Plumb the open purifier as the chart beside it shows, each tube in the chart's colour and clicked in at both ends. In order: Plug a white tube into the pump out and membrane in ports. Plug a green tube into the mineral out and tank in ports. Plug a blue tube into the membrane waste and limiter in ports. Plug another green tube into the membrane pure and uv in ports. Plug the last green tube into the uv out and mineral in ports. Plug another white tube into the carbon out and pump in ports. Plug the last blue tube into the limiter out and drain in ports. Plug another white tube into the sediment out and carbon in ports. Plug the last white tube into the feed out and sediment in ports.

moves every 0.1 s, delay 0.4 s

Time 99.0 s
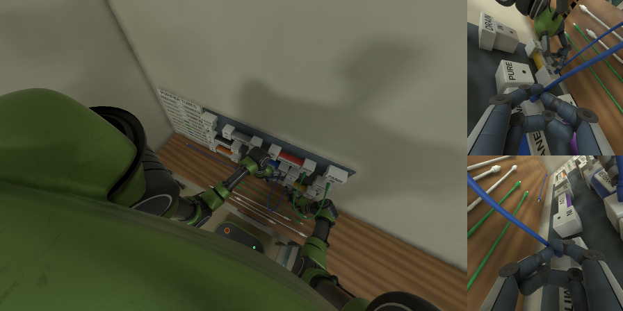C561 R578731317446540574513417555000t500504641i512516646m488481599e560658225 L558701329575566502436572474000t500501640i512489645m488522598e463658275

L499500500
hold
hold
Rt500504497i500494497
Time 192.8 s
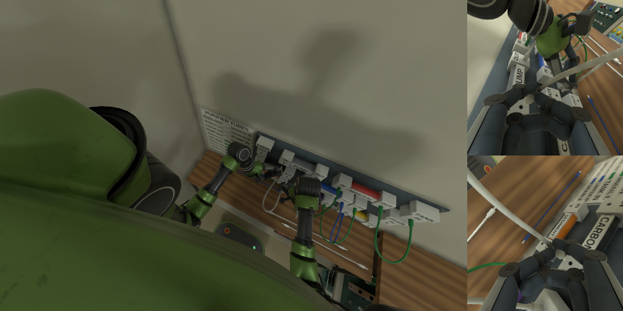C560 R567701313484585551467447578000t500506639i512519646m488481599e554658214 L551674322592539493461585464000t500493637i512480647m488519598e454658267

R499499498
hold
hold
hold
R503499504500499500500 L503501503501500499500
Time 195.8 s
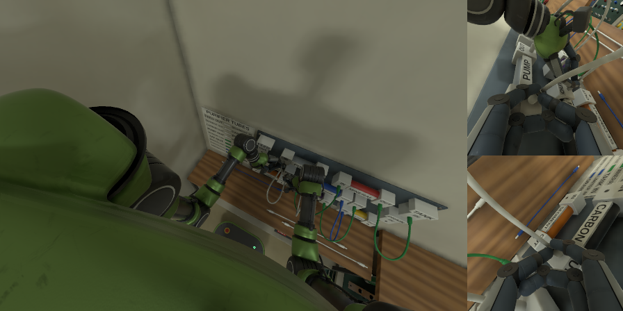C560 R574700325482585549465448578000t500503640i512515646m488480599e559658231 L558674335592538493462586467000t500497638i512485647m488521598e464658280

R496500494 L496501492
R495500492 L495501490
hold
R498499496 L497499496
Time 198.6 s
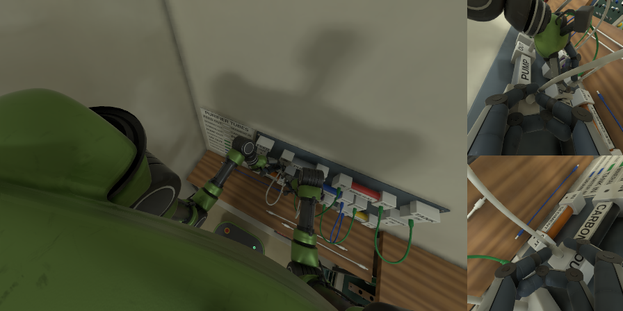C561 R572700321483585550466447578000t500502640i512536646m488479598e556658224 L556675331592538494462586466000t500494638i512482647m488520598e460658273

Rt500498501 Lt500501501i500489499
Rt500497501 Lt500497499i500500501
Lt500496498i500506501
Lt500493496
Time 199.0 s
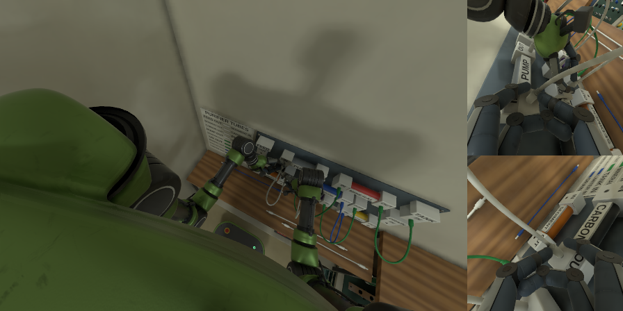C561 R572700321483585550466447578000t500502640i512536646m488479598e556658224 L556675331592538494462586466000t500498641i512464647m488520598e460658273

Rt500501499 Lt500492494i500505500
Rt500502499 Lt500490493
Lt500491493
Lt500493496
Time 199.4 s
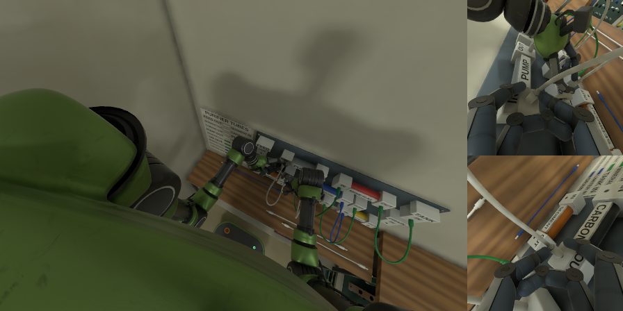C561 R572700321483585550466447578000t500499641i512536646m488479598e556658224 L556675331592538494462586466000t500497640i512465647m488521598e460658273

Lt500495498
Lt500497500
Lt500499502
Rt500492504 Lt500501502
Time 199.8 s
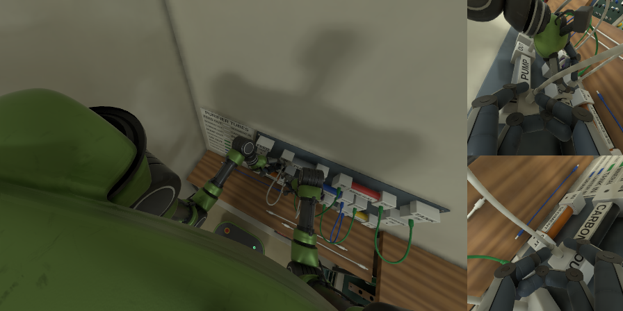C561 R572700321483585550466447578000t500500641i512536646m488479598e556658224 L556675331592538494462586466000t500493637i512467647m488520598e460658273

Rt500470505 Lt500502502
Rt500470504 Lt500502501
Rt500478502 Lt500501500
Rt500495500 Lt500499498
Rt500503500 Lt500497497
Rt500505500 Lt500495496
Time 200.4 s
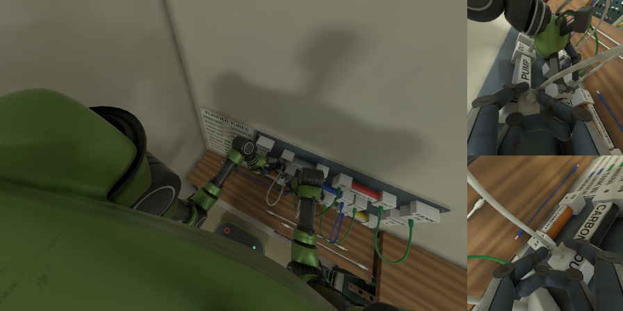C561 R572700321483585550466447578006t500484645i512536646m488478598e556658224 L556674331592538494463586466000t500496640i512467647m488520599e460658273

Lt500494496
hold
Lt500495498
Lt500496499
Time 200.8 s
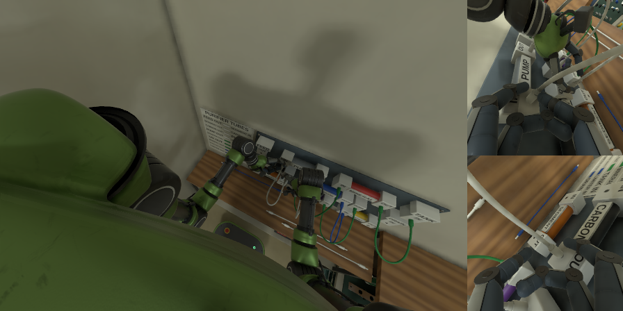C561 R572700321483585550466447578016t500474646i512536646m488478598e556658224 L556675331592538494462586466000t500496638i512467647m488521598e460658273

Lt500497501
Lt500499502
Lt500500502
Lt500500501
R500500500501500500500 Lt500500499
R499499501504503501500
R497499502508506501500
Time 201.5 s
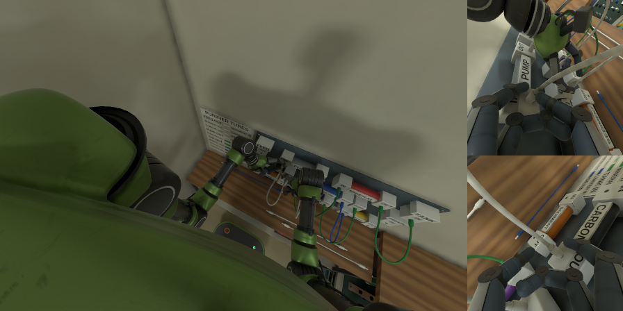C561 R572700321483585550466447578014t500476646i512536646m488478598e556658224 L556674331592538494463586466000t500495640i512467647m488520599e460658273

R496498502512509502500
R496498503513509502500
R497499502510507501500
R498499501
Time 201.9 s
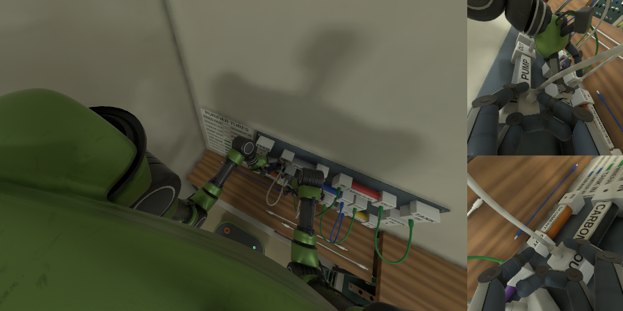C561 R571700321484583553468445577014t500476646i512536646m488478598e556658222 L556675331592538494462586466000t500496639i512467647m488520598e460658273

Lt500500499
hold
hold
hold
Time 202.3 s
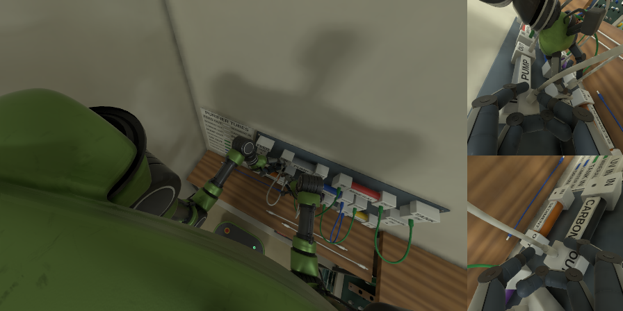C561 R571700323487577563475436573014t500476646i512536646m488478598e555658217 L556675331592538494462586466000t500496639i512467647m488520598e460658273

Rt500509500i500491500
Rt500528493i500484502
Ri500474495
Ri500474493
Rt500522490i500474490
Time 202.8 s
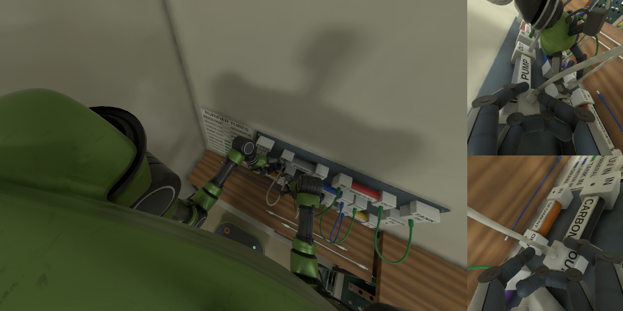C561 R571700323488576564475436572014t500476646i512536646m488478598e555658216 L556675331592538494462586466000t500497639i512467647m488521598e460658273

Rt500527484i500476489
Rt500530480i500475486
Rt500530478
hold
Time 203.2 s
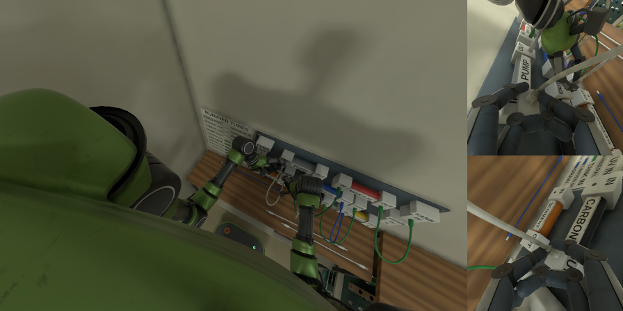C561 R570700322487576563475436573000t500495643i512514644m488478598e554658216 L556675331592538494462586466000t500497639i512467647m488521598e460658273

hold
R502498504
R504499506
R506500510
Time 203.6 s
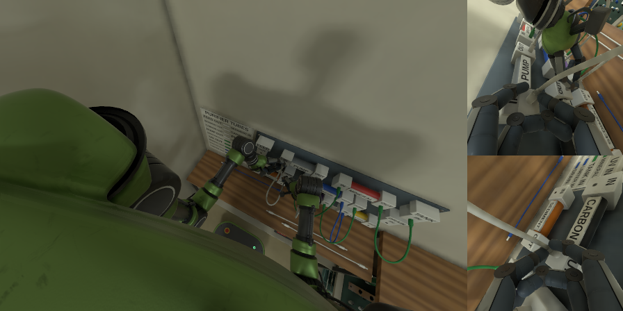C560 R570701322487577563475436573000t500498643i512514644m488479598e554658216 L556674331592538494462586466000t500497639i512467647m488521598e460658274

R508499514
R510499518
R512498521
R512498521
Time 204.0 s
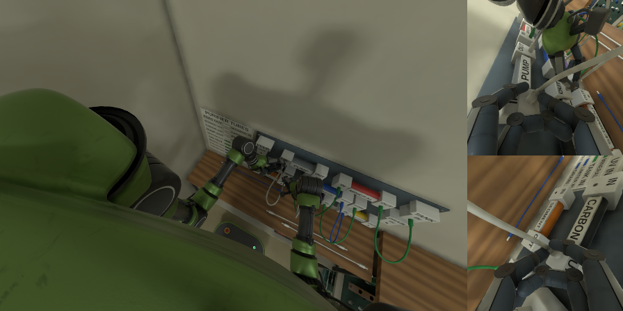C560 R571701323487577563475436573000t500498642i512514643m488479598e555658217 L556674331592538494463586466000t500497639i512467647m488521598e460658274

hold
Li500499500
hold
hold
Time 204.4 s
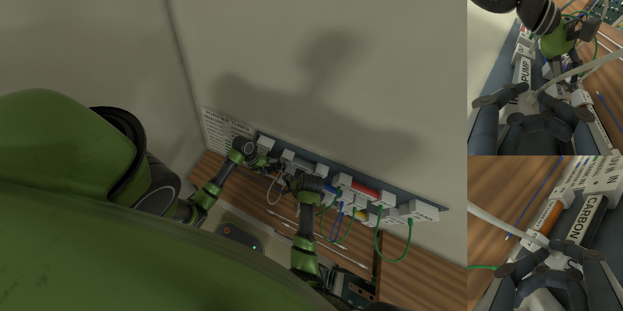C560 R573701325486577562474436573000t500498642i512513643m488479598e556658221 L556674332592538494463586466000t500497639i512467647m488521598e461658275

R504498504
R499498493
R498498491
hold
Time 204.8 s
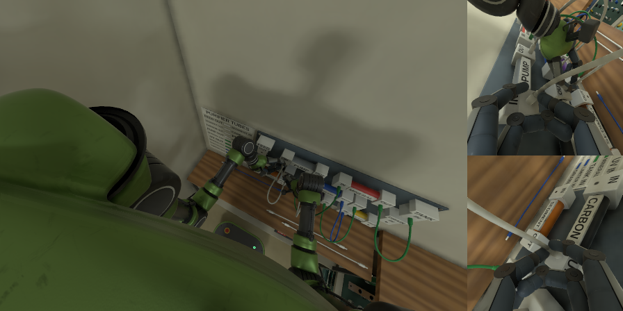C560 R573701326486577562474436573000t500498642i512513643m488479598e557658222 L557674332592538494463586466000t500497639i512466647m488521598e461658276

R499497497t500525481
R500497500
R500497501
hold
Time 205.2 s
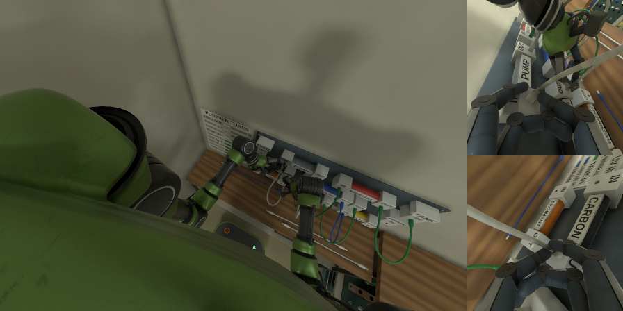C561 R571702321487576563475436572000t500501641i512513643m488479598e554658215 L556675331592538494462586466000t500497639i512466647m488521598e459658273

hold
hold
R500497500t500508495i500494497
Rt500499499i500516499
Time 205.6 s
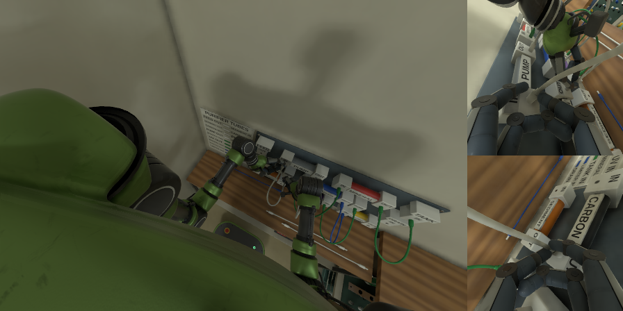C561 R572702322488576563475436572000t500502641i512513643m488479598e555658216 L556674331592538494462586466000t500497639i512466647m488521598e460658273

Ri500513497
Rt500501497i500513496
Rt500504496i500516497
Rt500507496i500516501
Rt500508497i500510503
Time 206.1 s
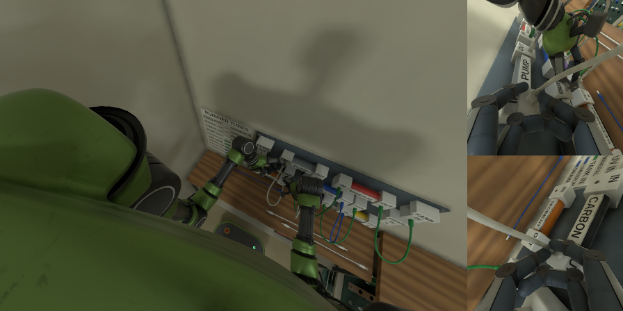C561 R572701322487576563475436572000t500499641i512517642m488479598e555658216 L556675331592538494462586466000t500497639i512466647m488521598e460658273

R499499499t500509499
Ri500499502
Rt500508500
Rt500506499
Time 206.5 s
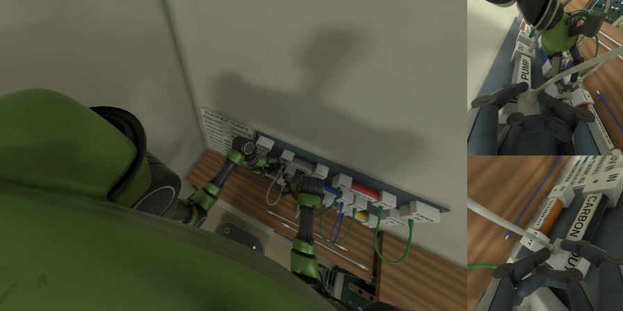C561 R572701323488576564475436572000t500501639i512536640m488478598e554658216 L556675331592538494462586466000t500497639i512466647m488521598e460658273

Rt500505498
Rt500505496
hold
R499499500t500505497 L498499499
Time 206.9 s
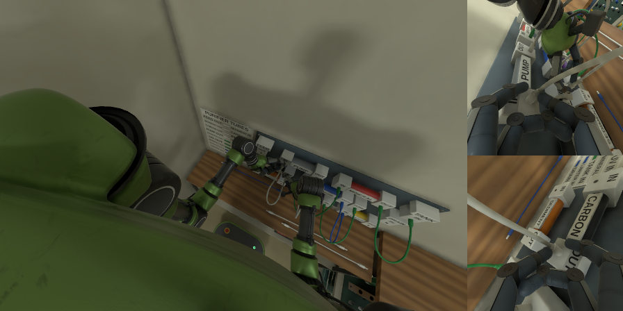C560 R572701322488576564475436572000t500502642i512537642m488480599e554658217 L556675331592538494462586466000t500497639i512466647m488521598e460658274

R500495495 L493496498
R501492488 L487494495
R499490478 L479492488
R495490467t500504498 L474491479
R487491458t500503498i500500502 L470493467
R481494451i500500503 L470495458
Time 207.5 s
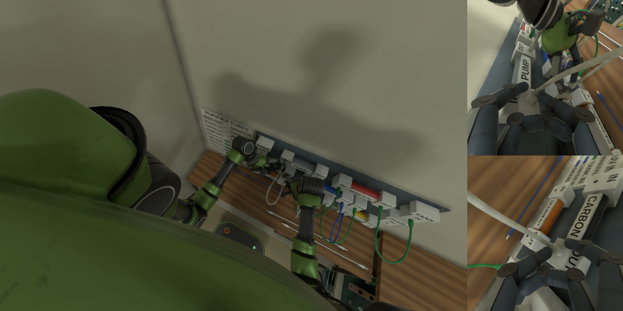C561 R572700322488576564475435572000t500503641i512537642m488480599e554658216 L555674331592538494462586466000t500497639i512466647m488521598e459658273

R476498448500501500500 L469499454500499501500
R476502448501503500500i500499502 L469503456500498502500
R478508451501507500500 L469511466499494503500
R483513455501511499500i500499501 L469519478499490505500
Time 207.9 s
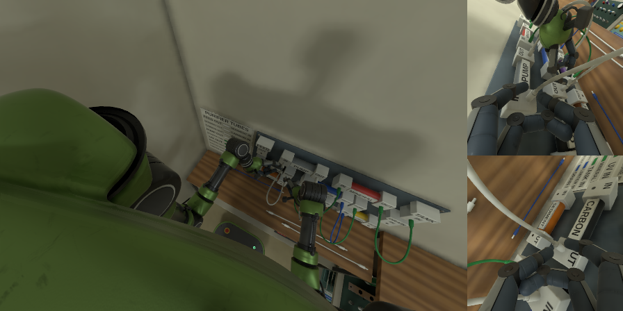C561 R570697312488576564475436572000t500504640i512537643m488480599e552657204 L547672324592538494462586466000t500497639i512466647m488521598e453658263

R489520461501516499500 L468528493498485508500
R494525466502519498500 L467534505498482510500
R497529472502522498500 L467539514497479512500
R498531477502523498500 L467542519498478513500
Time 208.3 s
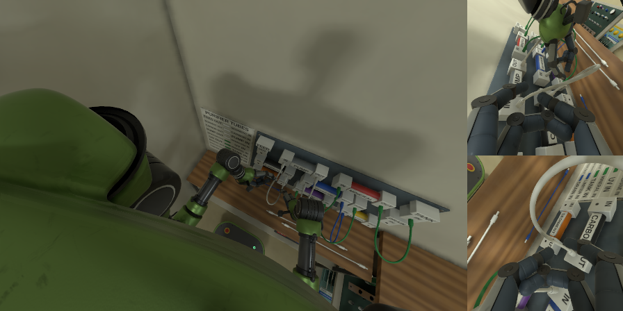C560 R563698297491576565478435573000t500505639i512536646m488480599e550653188 L538673312592540498462585464000t500497639i512466647m488521598e443654251

R497531482501523499500 L466544520498477513500
R496532487501523500500 L466544521498476513500
R494531493501522500500 L465544521498476513500
R493531498501522500500 L465544522498476513500
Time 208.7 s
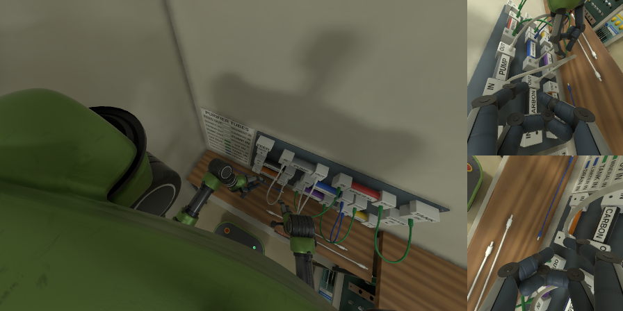C560 R562706287506575566492434575000t500505639i512536646m488480599e554648177 L528684314586549514461580455000t500497639i512466647m488521598e439651243

R491531502501522500500 L464544522498476513500
R491532504501522501500 L464545521498476513500
R490531506501522501500 L464545521498476513500
R490531507500521501500 L464545521498476513500
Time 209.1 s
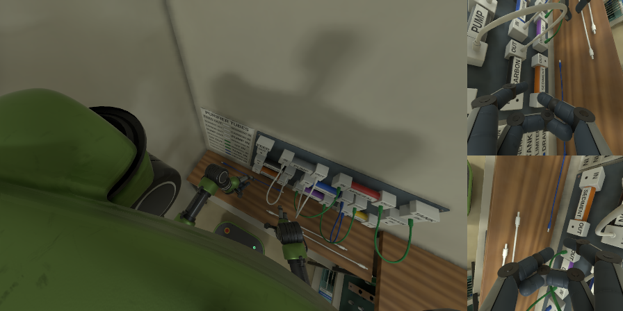C560 R561717283524573563512433573000t500505639i512536646m488480599e561648177 L516700322570562534464573442000t500497639i512466647m488521598e439650239

R490530508500521501500 L464544522498476513500
R490531509500521502500 L464544522499476513500
R491531510500522502500 L463544522499476512500
R491531511500522502500 L463545521499476512500
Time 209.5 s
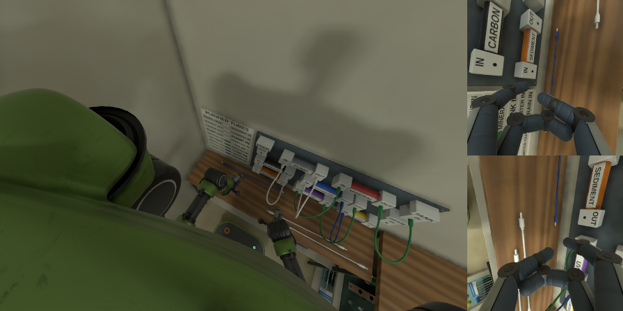C560 R558726284537573558527432568000t500505639i512536646m488480599e565651185 L506713328553570547469568433000t500497639i512466647m488521598e441650239

R492530512500522502500 L463544521498476512500
R493529514500521502500 L463544521498476513500
R495528517499521503500 L464543522498476513500
R497526520499521503500 L466541522499477512500
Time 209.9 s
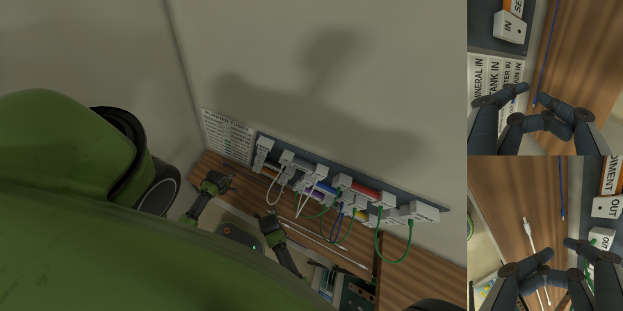C560 R556737287549574546545433559000t500505639i512536646m488480599e564655195 L492728336527577557481563425000t500497639i512466647m488521598e444652242

R502523524498519503500 L473536525499480510500
R507518528499516502500 L481529527499484509500
R512513532499511502500 L494520531499489506500
R516508535499507501500 L504512535500493504500
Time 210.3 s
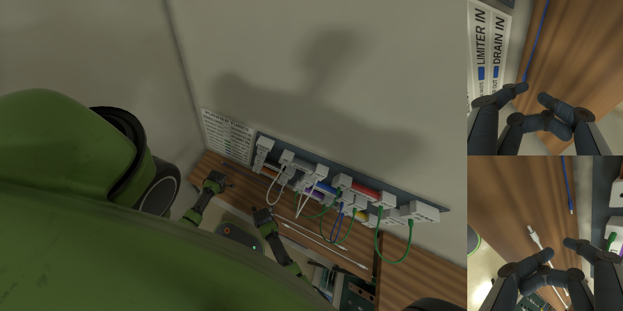C560 R554745291556575536557434549000t500505639i512536646m488480599e559657207 L482741342504580559491560420000t500497639i512466647m488521598e449655250

R519503538 L513506538500496502500
R521501539 L518502539
R522500540 L521501540
R522500539 L522500538
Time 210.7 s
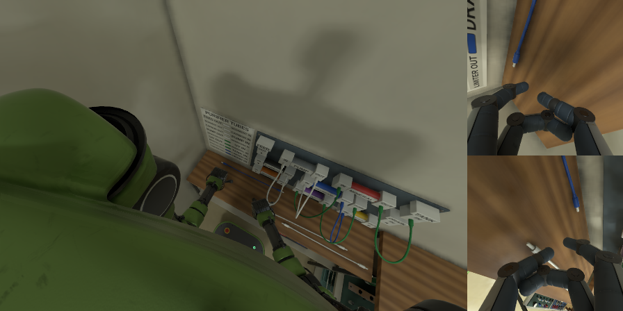C561 R557751301560576524566436539000t500505639i512536646m488480599e555658220 L476750352487580558500558419000t500497639i512466647m488521598e455657262

R520502535 L520502534
R517504530 L517504528
R513506522 L512506520
R509507515 L507507513
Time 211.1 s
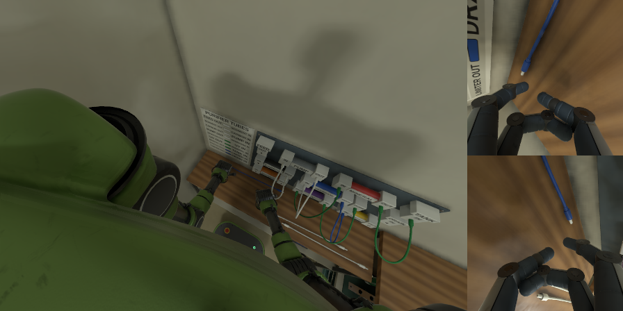C561 R563752312560577523567436538000t500505639i512536646m488480599e553657232 L481751363485580558501559419000t500497639i512466647m488521598e460658275

R506505508 L504505506
R503503504
hold
hold
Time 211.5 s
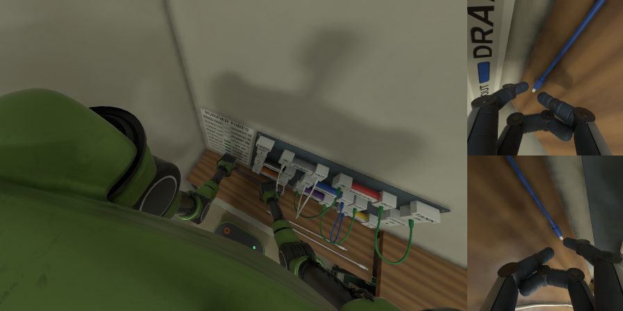C561 R568753321560577523567436538000t500505639i512536646m488480599e553655241 L486753371485580558501558419000t500497639i512466647m488521598e464657284

hold
hold
Rt500503498
Rt500501498
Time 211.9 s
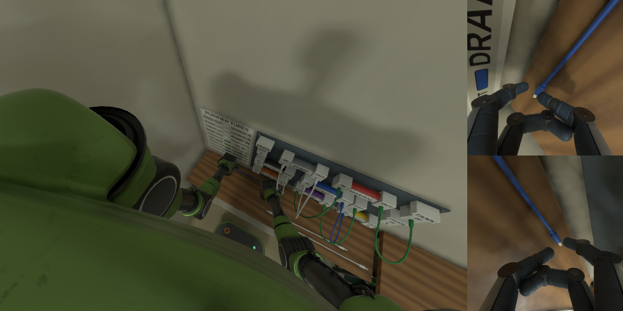C561 R569754322560577523567436538000t500505639i512536646m488480599e553655243 L487754373485580558501558419000t500497639i512466647m488521598e465657285

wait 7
R503503505501499501500 L500502500
R506506510 L501506501500499500500
R508510513 L501509501
R508513512500499500500 L501512501
R506513508500499500500 L501512500
R503512503 L501512500
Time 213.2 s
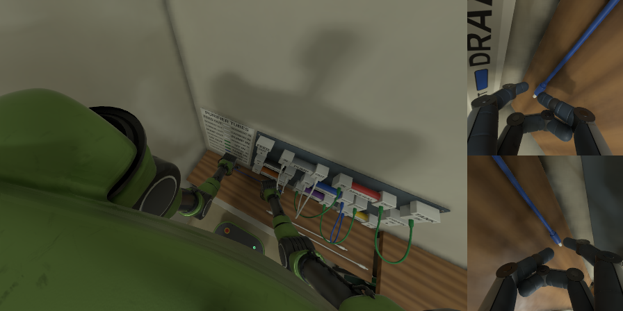C561 R569755324559577524567436538000t500504638i512536646m488480598e553654245 L487755373485580558501558419000t500497639i512466647m488521598e465657286

R501508500 L500508498
hold
Li500499499
hold
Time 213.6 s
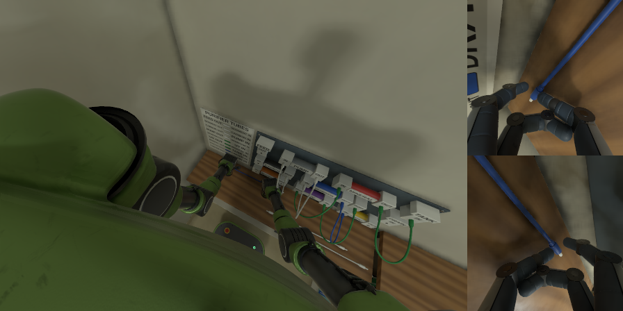C561 R571759327559577524567436539000t500504638i512536646m488480598e553651252 L487759373484580557501558419000t500497639i512466647m488521598e466656289

Rt500500501
Rt500499501
Ri500490500
Ri500481501
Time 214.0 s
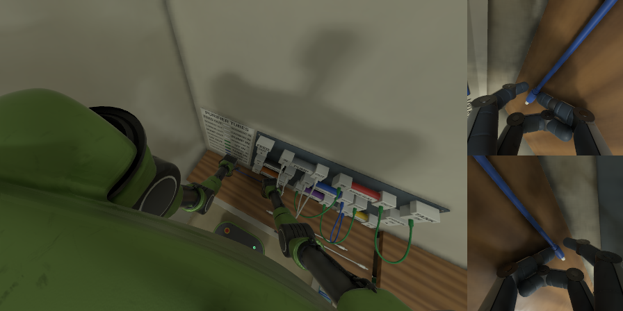C561 R571760328559577525567437539000t500506637i512536646m488480598e554651254 L487760373484580558501558419000t500496638i512466647m488521598e467656290

Rt500503498i500476497
Rt500505496i500476495
Rt500506495i500474491
Rt500508494i500472488
Rt500510492i500472487
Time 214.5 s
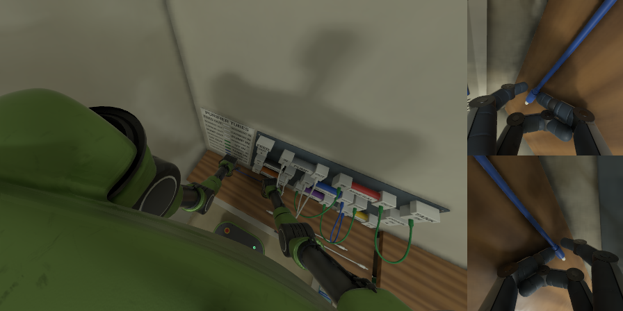C561 R571760328558577525567437539000t500506638i512525647m488480598e554651254 L487760373485580558501558419000t500496638i512465646m488521598e467656290

Rt500512491
Rt500514489
Rt500516488
hold
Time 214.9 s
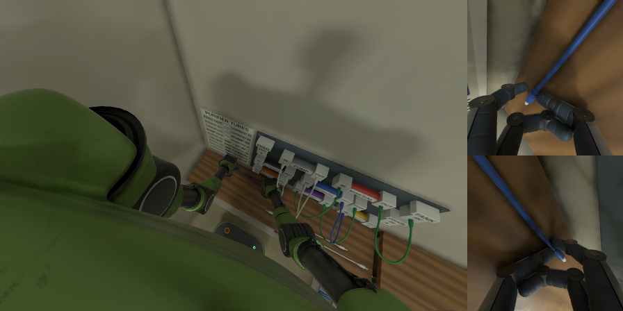C561 R571760328558577525567437539000t500505637i512519647m488480598e554651254 L487760373484580557501558419000t500496638i512465646m488521598e467656290

hold
Lt500498499i500515500
Li500524497
Lt500494497i500524497
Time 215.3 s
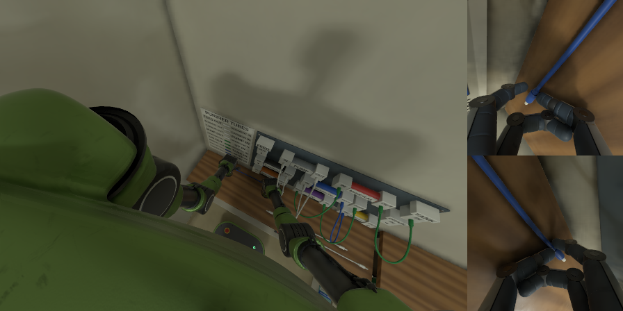C561 R571760328558578525567437539000t500506637i512519647m488480598e554651254 L487760373484580557501558419000t500496638i512465646m488521598e467656290

L500500500t500491496i500524495
Lt500488494i500525492
Lt500487492i500525490
Lt500485490
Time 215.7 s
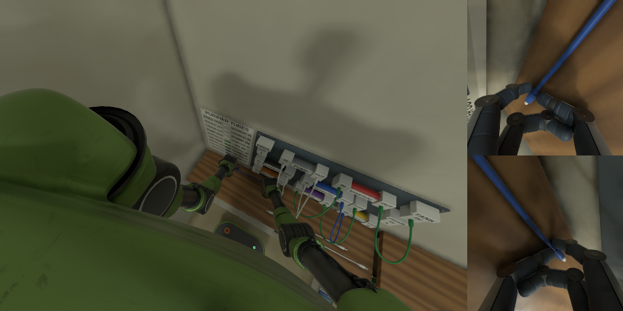C561 R571760328558578524567437539000t500506637i512519647m488480598e554651254 L487760373484580557501558419000t500495637i512480646m488521598e467656290

Lt500483487
Lt500482485
Lt500481483
hold
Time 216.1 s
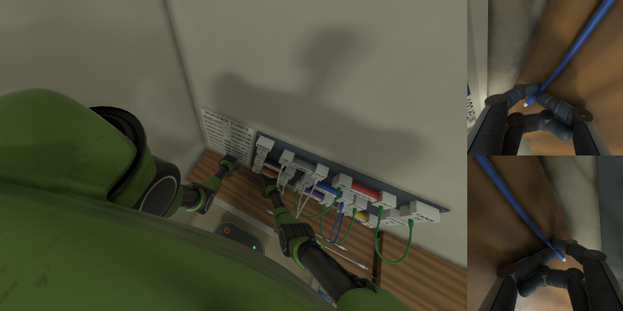C561 R571760328558578524567437539000t500506637i512519647m488480598e554651254 L487760374485580558501559419000t500494638i512481647m488520598e467656290

hold
hold
R498496494 L500494499
R495490489 L500488498
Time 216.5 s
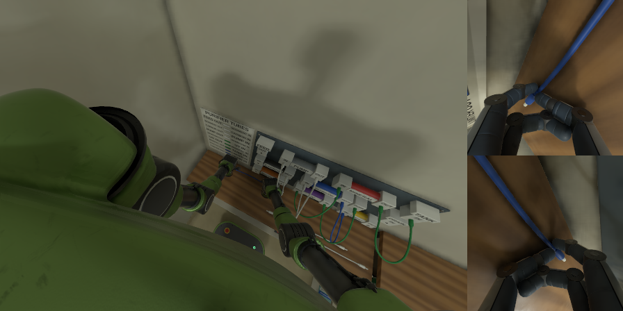C561 R571760328558578524567437539000t500506637i512519647m488480598e554651254 L487760373485580558501558419000t500493636i512480647m488520598e467656290

R492483484 L498481494
R489476480 L496475489
R487473476 L491472480
R485471473 L487471473
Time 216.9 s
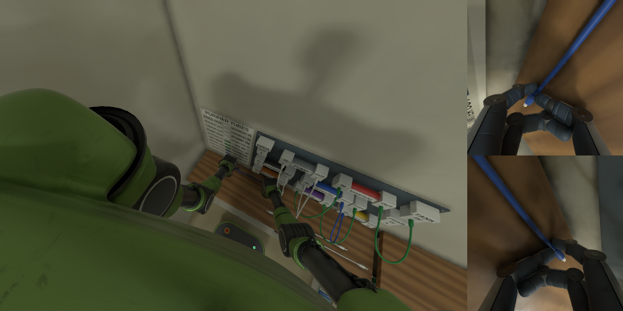C561 R571760327558578524567437539000t500506637i512519647m488480598e553652251 L487759373485580557501558419000t500493636i512480647m488520598e466656289

R483473469 L482474464
R481477466 L478478457
R478483460 L474483451
R476489455 L473488448
